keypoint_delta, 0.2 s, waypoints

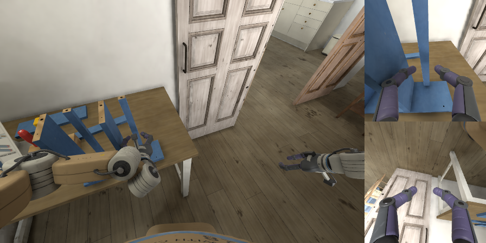R 445 588 294, -18 86 48, -87 9 -49, 34, tips 0 -26 146, 0 25 146. L -190 489 353, -36 34 87, 92 2 38, 39, tips 0 28 146, 0 -27 147. Base. Camera 673, 0 75 66, 100 0 0

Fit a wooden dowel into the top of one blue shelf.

R500500500504500502496501498t500499500i500500501 L511490503493498498507499504t500495501i500506500 B500499500
